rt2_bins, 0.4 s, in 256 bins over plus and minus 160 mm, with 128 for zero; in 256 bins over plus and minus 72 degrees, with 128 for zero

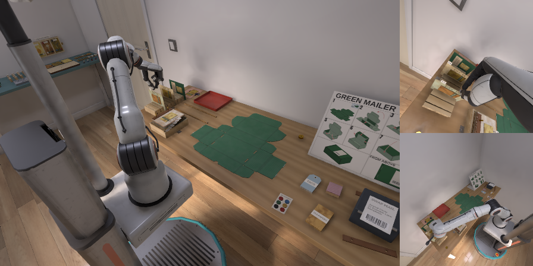R 547 549 176, 0 -1 -100, 100 -8 0, 0, tips 22 55 175, 24 76 176, 9 62 103, -14 57 92, -30 56 83. Base. Camera -173 -557 749, 55 58 -60, 67 -74 -10

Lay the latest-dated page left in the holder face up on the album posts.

0 131 131 128 128 128 132 255 129 136 125 130 120 125 128 128 122 128 129 122 128 129 123 128 128 128
